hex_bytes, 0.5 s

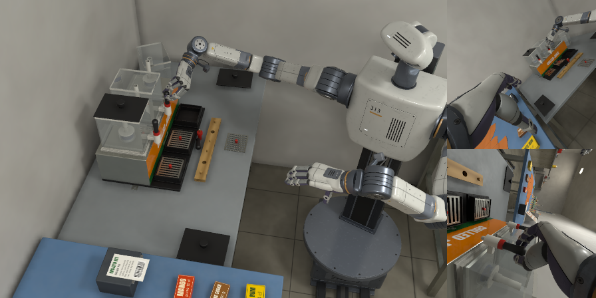R -209 1248 1461, -80 52 -29, 34 0 -94, 20, tips 14 28 124, 24 63 125, 6 64 125, -10 43 56, -22 42 51. L 244 1069 859, -31 93 19, 80 36 -48, 96, tips 15 12 123, 21 -106 124, 4 -106 125, -13 -107 122, -28 -104 102. Base. Camera 1527, 0 73 68, 100 -1 0

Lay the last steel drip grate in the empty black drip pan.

77E840704813830815A9C80D7CE8028028478028008468038077E984480A7DC853800800800800800800000800800800800800800800800800800800800800800800800800800
